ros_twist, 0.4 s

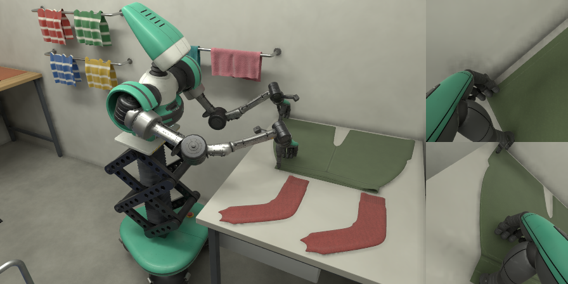R 606 53 213, 0 1 -100, 9 100 1, 70, tips 15 4 124, 21 90 126, 4 89 125, -12 90 121, -28 92 108. L 531 429 222, 0 2 -100, -18 -98 -2, 70, tips 15 -5 124, 21 -89 126, 4 -89 125, -13 -89 122, -27 -91 108. Base. Camera 806 -1111 976, -35 79 -50, 92 39 -4

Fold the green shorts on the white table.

right_twist: {linear: {x: -0.001, y: 0.001, z: -0.009}, angular: {x: 0.00, y: 0.00, z: 0.00}}
right_gripper: {position: 0.070}
right_thumb: {thumb_x: 0.000, thumb_y: 0.000, thumb_z: 0.000}
right_index: {index_x: 0.000, index_y: 0.000, index_z: 0.000}
right_middle: {middle_x: 0.000, middle_y: 0.003, middle_z: 0.000}
right_ring: {ring_x: 0.000, ring_y: 0.000, ring_z: 0.000}
right_little: {little_x: 0.000, little_y: 0.000, little_z: 0.000}
left_twist: {linear: {x: 0.000, y: 0.000, z: -0.015}, angular: {x: 0.00, y: 0.00, z: 0.00}}
left_gripper: {position: 0.070}
left_thumb: {thumb_x: 0.000, thumb_y: 0.000, thumb_z: 0.000}
left_index: {index_x: 0.000, index_y: 0.000, index_z: 0.000}
left_middle: {middle_x: 0.000, middle_y: 0.000, middle_z: 0.000}
left_ring: {ring_x: 0.000, ring_y: 0.000, ring_z: 0.000}
left_little: {little_x: 0.000, little_y: 0.000, little_z: 0.000}
cmd_vel: {linear: {x: 0.000, y: 0.000}, angular: {z: 0.000}}
